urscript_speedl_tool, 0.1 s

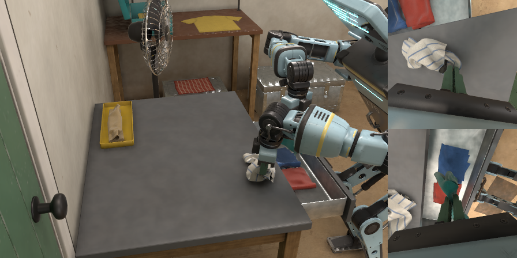R 349 706 1156, 3 100 2, 81 -3 59, 6. L 200 716 906, -4 98 18, -23 17 -96, 2. Base. Camera 1554, -1 53 85, 100 2 0

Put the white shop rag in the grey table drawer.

speedl(in_tool([-0.012, -0.009, 0.023, 0.00, 0.00, 0.00]), a=5) # right
rq_move(244) # right
speedl(in_tool([0.000, 0.000, 0.000, 0.00, 0.00, 0.00]), a=5) # left
rq_move(248) # left
set_base([0.000, 0.000, 0.00])
